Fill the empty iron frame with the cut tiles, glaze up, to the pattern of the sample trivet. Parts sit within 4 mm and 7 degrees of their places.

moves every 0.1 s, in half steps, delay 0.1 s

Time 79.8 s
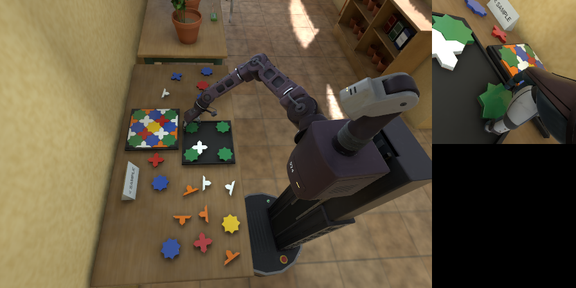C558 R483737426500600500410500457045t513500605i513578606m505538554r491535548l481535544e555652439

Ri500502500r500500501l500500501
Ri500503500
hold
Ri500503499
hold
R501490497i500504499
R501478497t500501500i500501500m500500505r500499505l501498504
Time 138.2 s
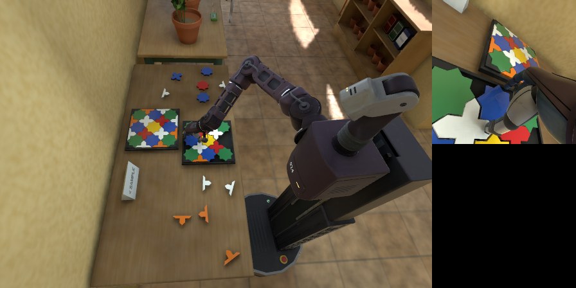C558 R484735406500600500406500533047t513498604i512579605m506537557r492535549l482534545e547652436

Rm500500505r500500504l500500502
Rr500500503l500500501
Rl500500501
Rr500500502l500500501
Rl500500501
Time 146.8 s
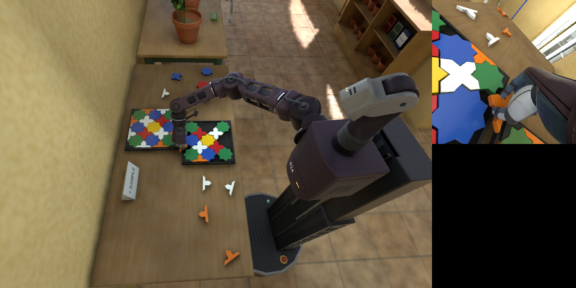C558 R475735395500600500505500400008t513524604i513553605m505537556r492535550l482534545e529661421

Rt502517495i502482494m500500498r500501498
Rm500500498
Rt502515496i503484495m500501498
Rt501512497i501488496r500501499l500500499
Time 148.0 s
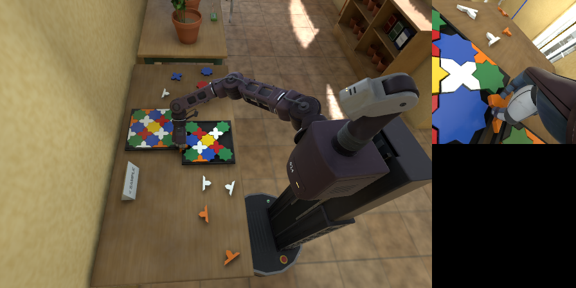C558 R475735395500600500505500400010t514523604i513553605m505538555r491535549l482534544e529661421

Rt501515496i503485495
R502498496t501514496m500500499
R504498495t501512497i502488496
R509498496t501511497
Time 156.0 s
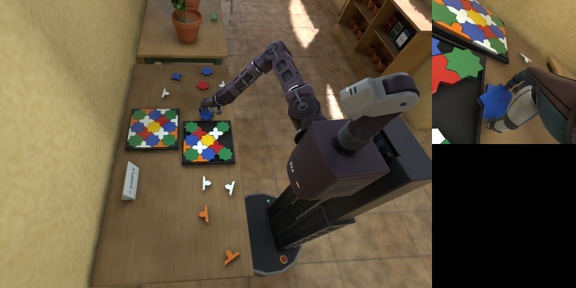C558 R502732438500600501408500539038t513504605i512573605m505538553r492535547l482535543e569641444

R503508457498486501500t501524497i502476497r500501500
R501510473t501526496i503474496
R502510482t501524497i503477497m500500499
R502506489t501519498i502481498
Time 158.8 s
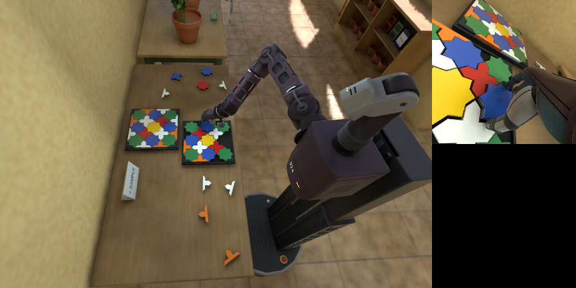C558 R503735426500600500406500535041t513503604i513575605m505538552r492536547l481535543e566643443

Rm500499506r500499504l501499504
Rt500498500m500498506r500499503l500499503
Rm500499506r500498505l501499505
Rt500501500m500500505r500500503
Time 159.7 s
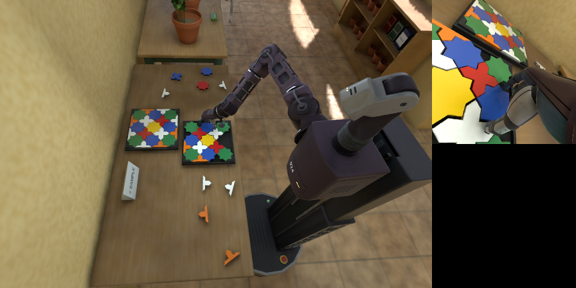C558 R503735426500600500406500535047t513499604i513580605m505536562r492534555l482533549e566643443

R496484479500496500500
R494482454500490500500t500511500i500488500
R491490424500486500500t500510500i500495500
R488498401500482500500i500495500
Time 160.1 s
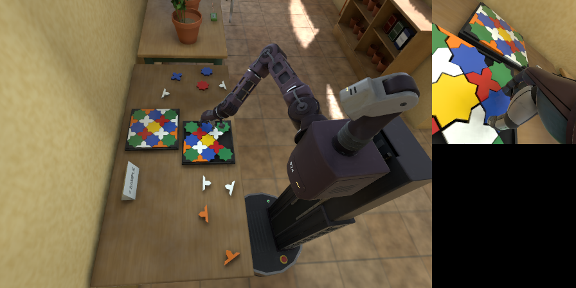C558 R502733419500600500405500530029t513511605i513567605m505536562r492534555l482533550e564644443

R488500386500480500500t500502500i500495500
R491500377500478500500t500502500e441532479
R496500376500478500500t500505499i500493499e434532472
R497500375500478500500t500502500i500499500e431538464
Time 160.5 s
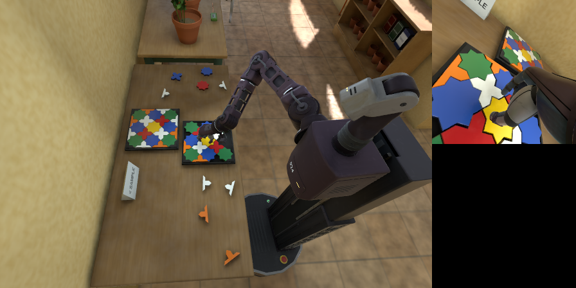C558 R501733398500600500401500517022t512515605i513562605m505536562r492534555l482533550e555650440

R501500373500478500500i500501500e428542456
R505500372500478500500e428542449
R508500373499478498500t500499500e429542439
R512500373499478498500e432544429
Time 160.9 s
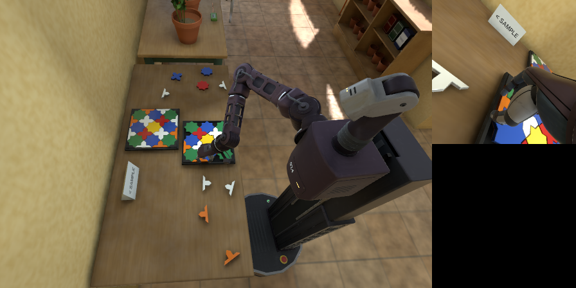C558 R501733367500600500400500498019t512517605i513562605m505536562r492534555l482533550e535661426

R517498372500478500500e436546420
R521498371498478501500e439542411
R524500372498478501500e437528400
R528500372500478500500e415486374
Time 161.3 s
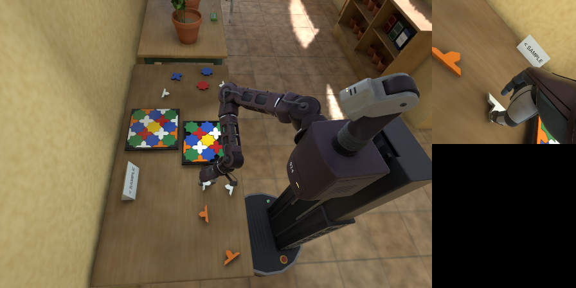C558 R505733339500600500402500482020t512517604i513562605m505536562r492534555l482533550e521670405

R531498375500478500500e413456356
R533498378500478500500e436460355
R537498378500478500500e465480365
R541498380500478500500e487498377
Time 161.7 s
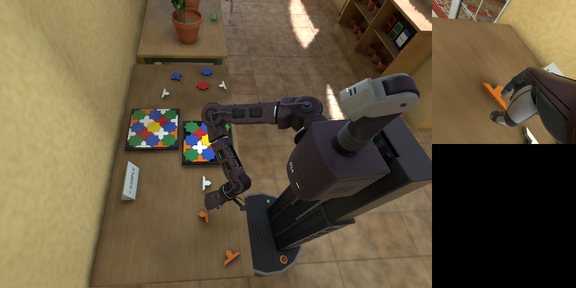C558 R512733312500600500406500465020t512517604i513562605m505536562r492534555l482533550e507663374

R543498383500478500500e502506389
R547502388499478498500e512514401
R546510398499480498500
R537514421500484500500e527536442
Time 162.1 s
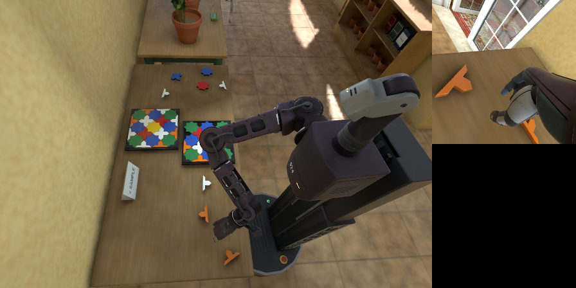C558 R522733287500600500413500450020t512517604i513562605m505536562r492534555l482533550e510666351

R525516448498488501500e526542471
R514514474e518532491
R506506491e509516499
Re503506501
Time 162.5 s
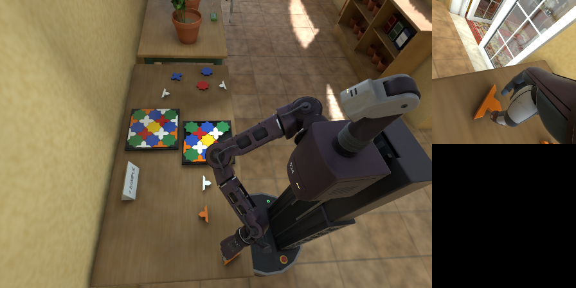C558 R527737277500600500417500445020t512517604i513562605m505536562r492534555l482533550e514673347

R500500500500500500500
hold
hold
hold
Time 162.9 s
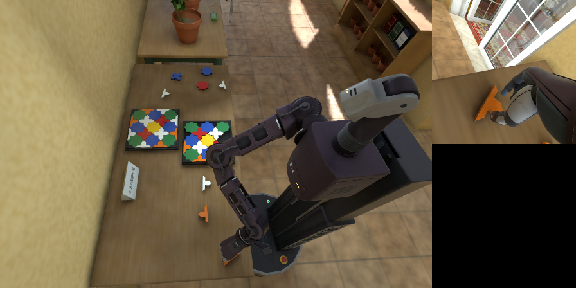C558 R527737277500600500417500445020t512517604i513562605m505536562r492534555l482533550e514673347

hold
R503500501
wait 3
R502510499
R502520499e510522508
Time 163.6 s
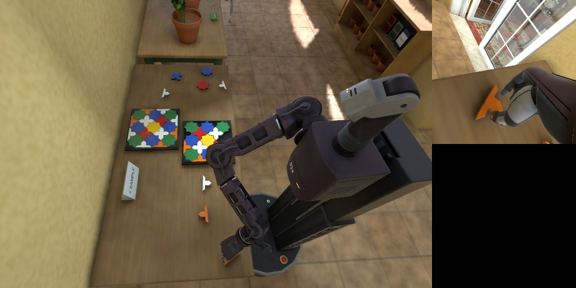C558 R527737277500600500417500445020t512517604i513562605m505536562r492534555l482533550e514673347

R502518499e514528510
R500512500e510520508
R500506500e506512506
hold
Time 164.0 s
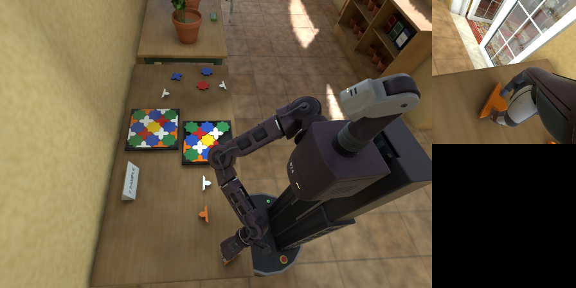C558 R527740277500600500417500445020t512517604i513562605m505536562r492534555l482533550e516678349

hold
Rt501505500i500495500
hold
Rt500505500i500495500
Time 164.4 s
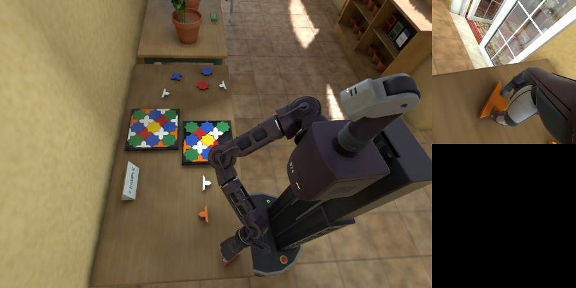C558 R527740277500600500417500445015t513520604i513559605m505536562r492534555l482533550e516678349

R502500499t500504500i500495500
Rt499500500i500499500
Rt501507498i501492498m500500499r500500499
Rt501516495i502484494m500500497r500500498l500500498
Rt503524491i504476490l501500498
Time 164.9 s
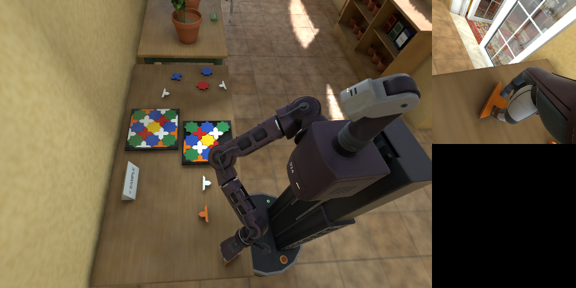C558 R527740277500600500417500445011t513523604i513555605m505536562r492534555l482533550e516678349

Rm500500497r500500497
Rt502523491i504478491m500500497l501500498
Rr500500498
Rm500500497r500500498l500500498
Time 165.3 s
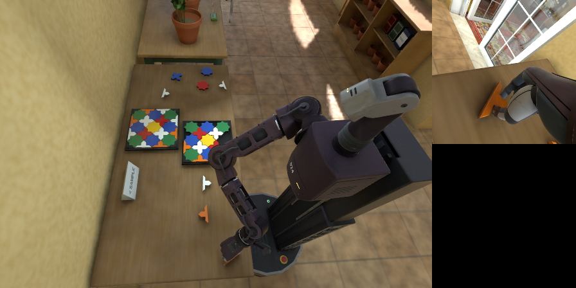C558 R527740277500600500417500445008t513525604i514554605m506537558r492534552l483533547e516678349

Rr500500498l500500498
R500498500
R500486500t504522492m500500498r500500498l500500498
R500472500
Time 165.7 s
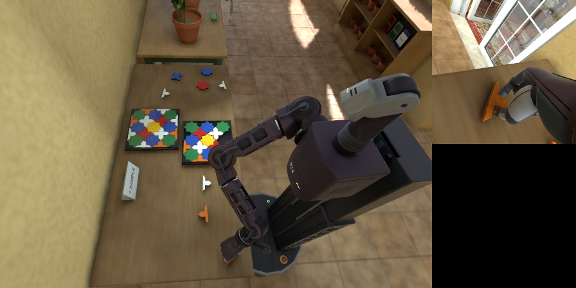C558 R527740277500600500417500445007t511525604i516554605m506537555r492534550l482533545e516678349

R502460499e477452484
R502454499t505522492m500501498r500501499l500501499e471428474
R502460499e479438478
R502470499e486456485
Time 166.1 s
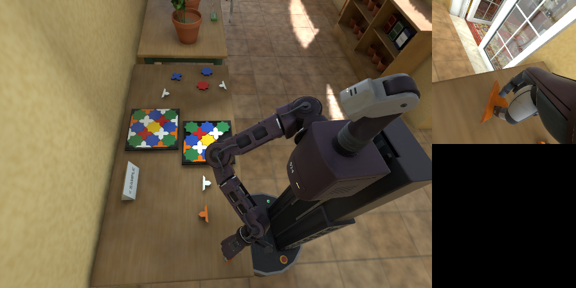C558 R527731277500600499417500445008t512525604i516554605m506537553r492534548l482533544e511666346

R500484500t505522491r499501499l500501499e493476493
R500494500
hold
hold
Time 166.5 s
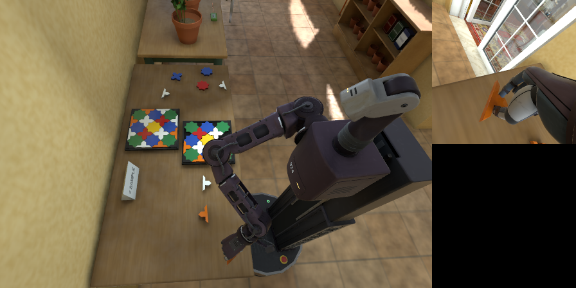C558 R527728277500600500417500445008t513525604i516554605m506538552r491535548l482534543e510663345

B500498500
Rt505522491r500501499 B501492500
B502483500
B503474500
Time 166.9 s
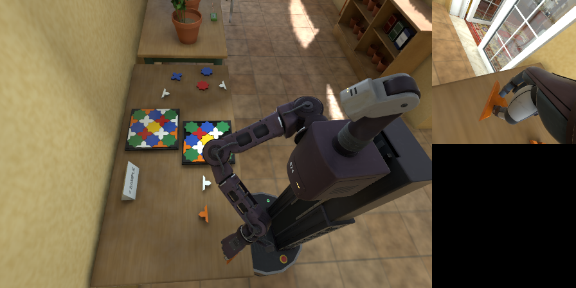C558 R526729279500600500417500445008t514525604i516554605m506538552r491536547l482535543e510663348

B504466500
B505459500
B506452499
B506447499
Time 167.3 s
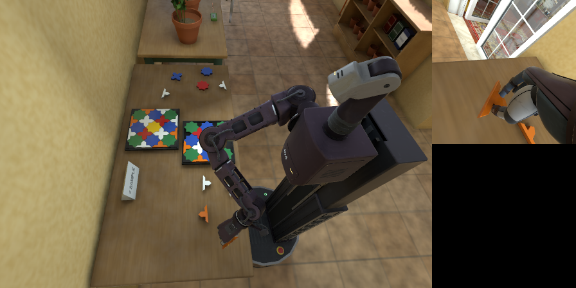C558 R522729295500600500417500445008t515525604i516554605m506538552r491536547l482535543e505663365

R501498502 B506442500
B507438500
B508435499
B508434499
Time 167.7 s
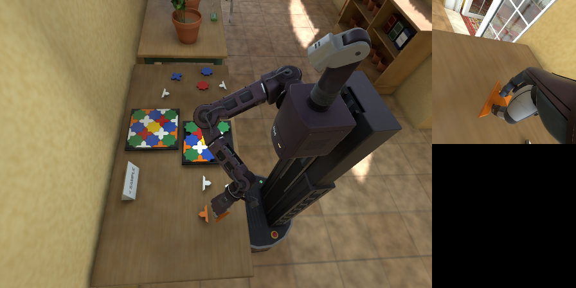C558 R516728321500600500417500445008t515525604i516554605m506538552r491536547l482535543e499663392

B507434500
B507435500
B507438499
B507441499
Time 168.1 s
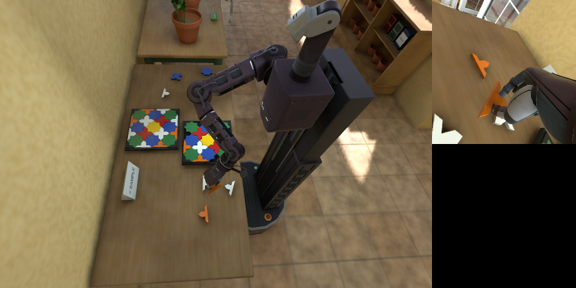C558 R509728349500600500417500445008t515525604i516554605m506538552r491536547l482535543e492663420

B507447500
B506452500
B505458500
B504465500
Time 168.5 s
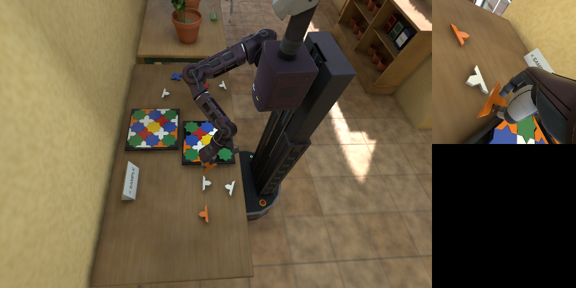C558 R503728372500600500417500445008t515525604i516554605m506538552r491536547l482535543e487663441

B503474500
B502482500
B501491500
hold
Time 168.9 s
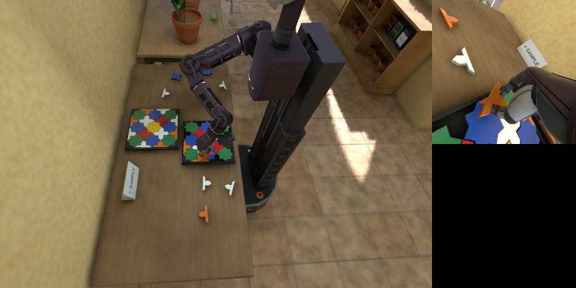C558 R500728382500600500417500445008t515525604i516554605m506538552r491536547l482535543e485663449

hold
hold
hold
hold
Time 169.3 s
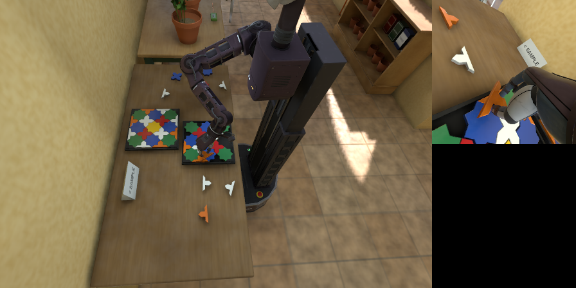C558 R501728382500600500417500445008t515525604i516554605m506538552r491536547l482535543e484663449

Re498490494
Re496474486
Re496464479
R502500503500496500500
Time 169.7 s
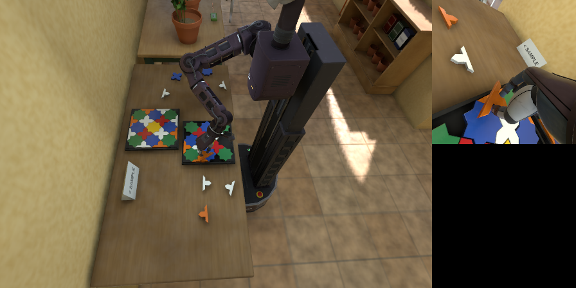C558 R500728382500600500417500445008t515525604i516554605m506538552r491536547l482535543e484660448

R501500509500488500500
R500500522500472500500e485478529
R498502537500456500500e480468546
R500502548500444500500e478464562
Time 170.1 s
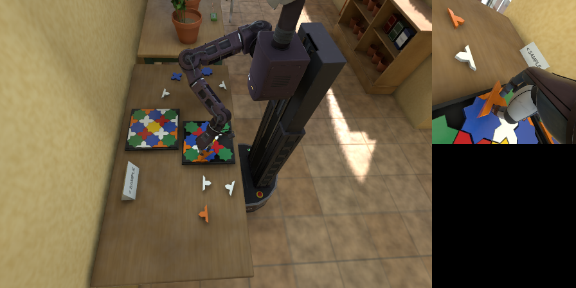C558 R500729385500600500426500433008t515525604i516554605m506538552r491536547l482535543e481654453

R501504552500438500500e481460565
R502504554500434500500e484454563
R504504554502432499500e488452555
R506504553502432499500e493456548
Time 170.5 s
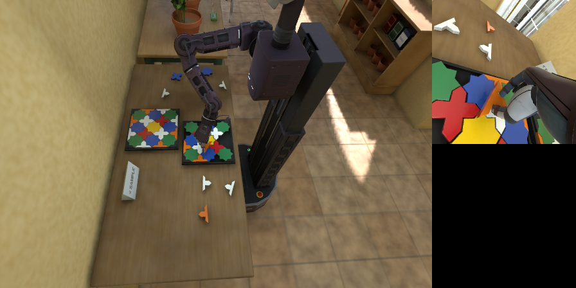C558 R500729396499600500459499409008t515525604i515554605m506538552r491536547l482535543e478647463

R506502553499434498500e494458538
R508502552499434498500e498460530
R511504550502434499500
R509504539502444499500
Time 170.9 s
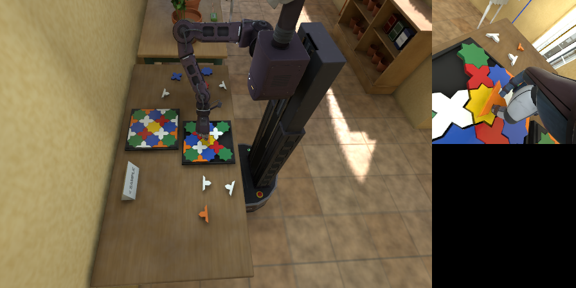C558 R501730408500600499509499400008t515525604i515554605m506538552r491536547l482535543e477638472

R506502524502464499500
R504502514500480500500
R504500509500484500500
R505500508500484500500
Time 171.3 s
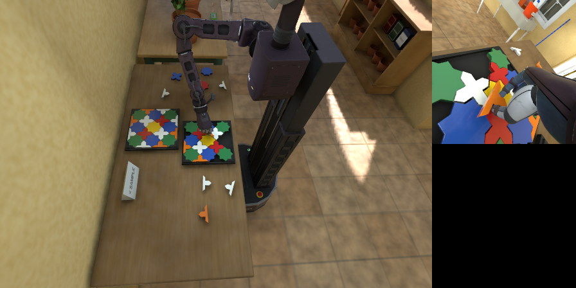C558 R503731415500600499540499408008t515525604i515554605m506538552r491536547l482535543e477634473

R504500509500482500500
R505502511502482499500e499494498
R505502516503478501500e500504507
R511502528501462502500e500512526
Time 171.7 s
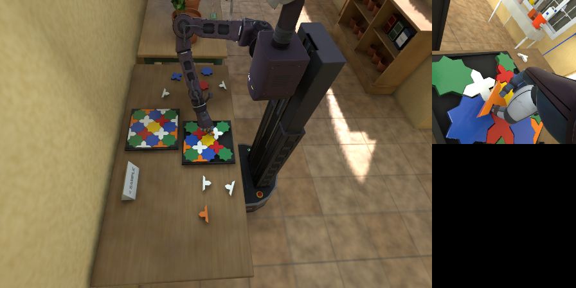C558 R504731417501600500552499415008t515525604i515554605m506538552r491536547l482535543e477634473

R516500542501442502500
R516500547500434500500
R520500545500432500500e500518519
R523500542500432500500
